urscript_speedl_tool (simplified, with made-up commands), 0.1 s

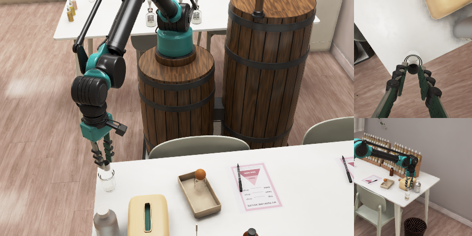R -243 815 798, 1 100 0, -57 0 -82, 24. Camera 1655, -2 64 77, 100 3 0

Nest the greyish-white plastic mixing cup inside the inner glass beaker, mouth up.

speedl(in_tool([-0.003, -0.001, 0.022, 0.00, 0.00, 0.00]), a=5)
rq_move(208)
